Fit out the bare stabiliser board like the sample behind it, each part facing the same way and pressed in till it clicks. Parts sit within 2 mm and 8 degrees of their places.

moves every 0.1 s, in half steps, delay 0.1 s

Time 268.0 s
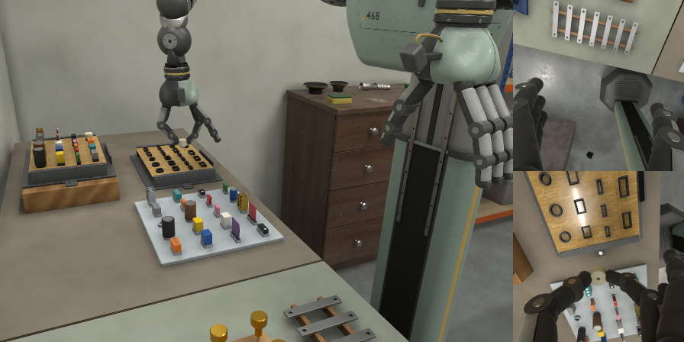C521 R455574504504600501594496534015t500483644i523581644m500515646r477581644e471469570 L556535373500600500445500584126t500576645i523426647m500426647r477426647e625445355

R493508604500494500500i500498501r500498501
R494512606500494500500
R491516604500494500500
R493518602500494500500
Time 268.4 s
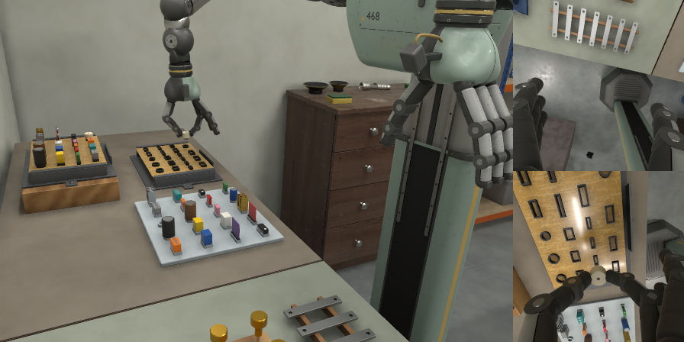C521 R453577526504600501592496538015t500483644i523578645m500515646r477578645e482476588 L556535373500600500445500584126t500576645i523426647m500426647r477426647e625445355

R495520600500494502500
R494524594502494502500
R496528577502496502500
R495528555
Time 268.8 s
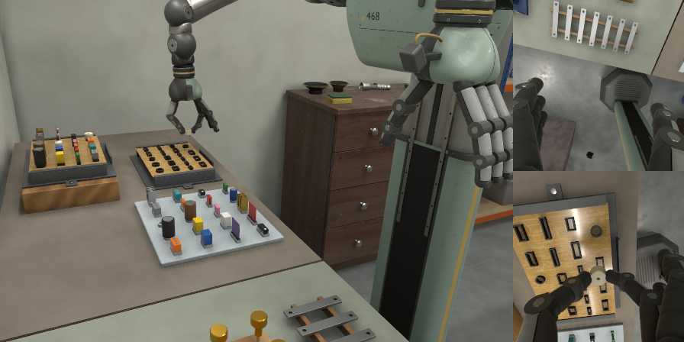C521 R451582547504600502591496542015t500483644i523578645m500515646r477578645e492481599 L556535374500600500445500584126t500576645i523426647m500426647r477426647e625445355

R498526531
R501522510500498500500
hold
hold
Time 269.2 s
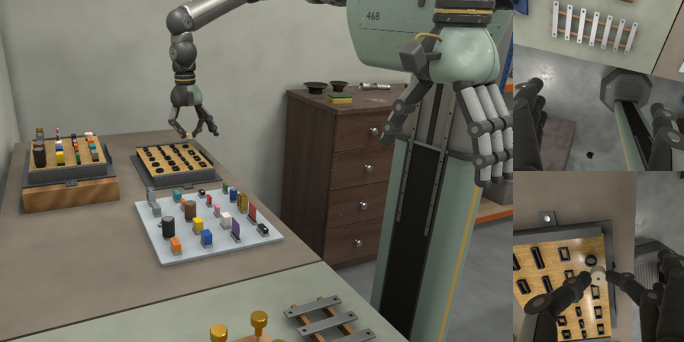C521 R450587553504600502590496543015t500483644i523578645m500515646r477578645e493482599 L556535373500600500445501584126t500576645i523426647m500426647r477426647e625445355

R502498500
R502498500
hold
hold
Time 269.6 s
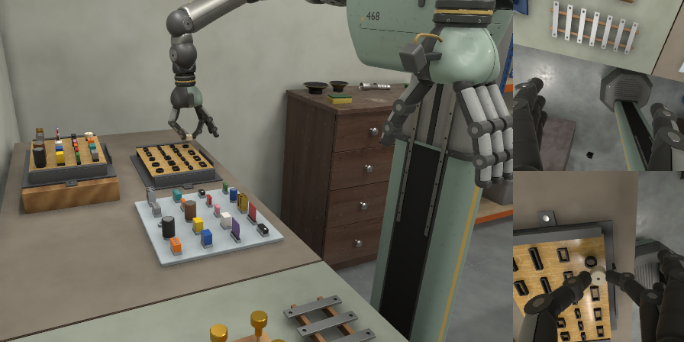C521 R450587553504600502590496543015t500483644i523578645m500515646r477578645e493482599 L556535373500600499445501584126t500576645i523426647m500426647r477426647e625445355

R502498498
R503498496
R503498496
hold
hold
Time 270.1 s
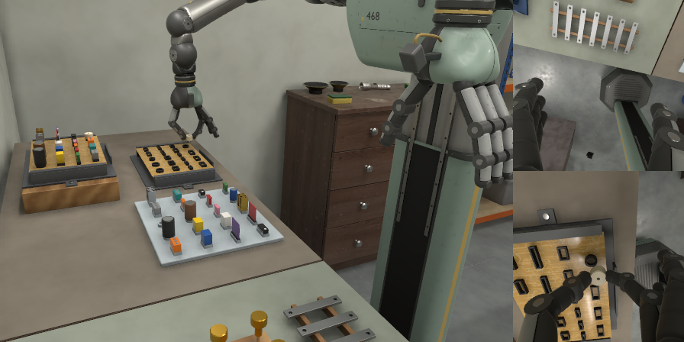C521 R450587552504600502590496543015t500483644i523578645m500515646r477578645e493482599 L556535373500600500445501584126t500576645i523426647m500426647r477426647e625445355

R490502503
R479506507
R484510504
R496510503
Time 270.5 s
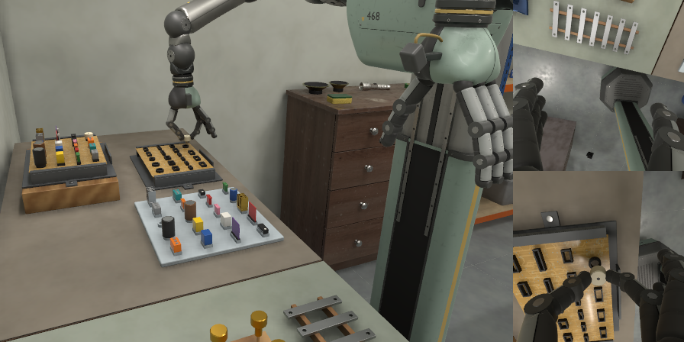C521 R447589553504600502590496543015t500483644i523578645m500515646r477578645e491481597 L556535373500600500445501584126t500576645i523426647m500426647r477426647e625445355

R502510502
R502512502500500502500
hold
hold
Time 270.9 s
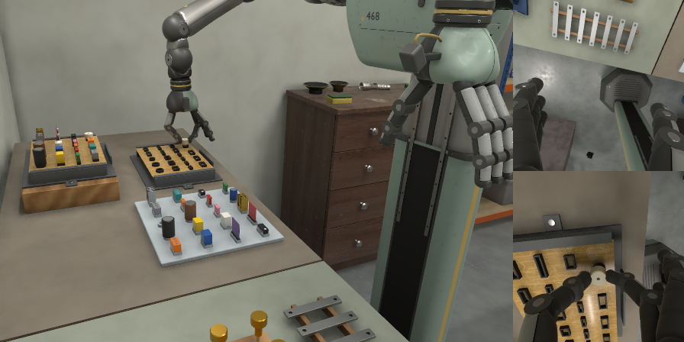C521 R447591553503600502590496543014t500483644i523578645m500515646r477578645e490482597 L556535373500600500445501584126t500576645i523426647m500426647r477426647e625445355

hold
R502498502
R502494502
hold
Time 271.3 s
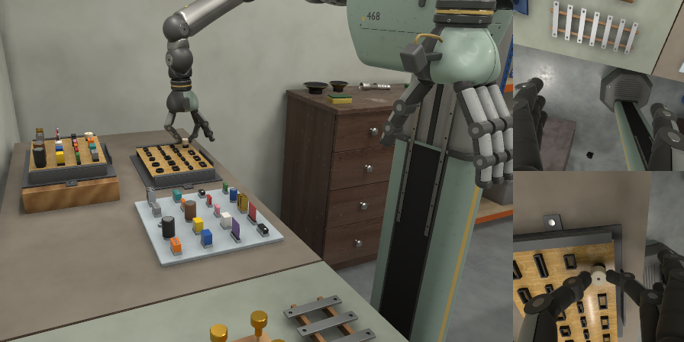C521 R447591553503600502590496543014t500483644i523578645m500515646r477578645e491482597 L556535373500600500445501584126t500576645i523426647m500426647r477426647e625445355

R504498499
R504504499
R504508499
R502506500
